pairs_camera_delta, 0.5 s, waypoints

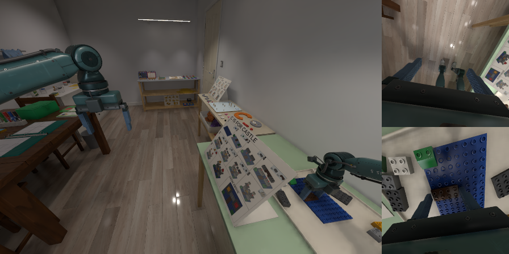R 523 298 555, 0 86 52, 99 -7 11, 67. L -274 4 433, 0 86 51, 98 -9 16, 110. Base. Camera 568, 0 -86 -51

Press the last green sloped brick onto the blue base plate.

R: position x=-13 y=-32 z=-8 rotation rx=-0.3 ry=-5.3 rz=-3.6 grip=-1 | L: position x=+0 y=+0 z=+0 | base forward=+0 left=+0 turn_left=+0.0
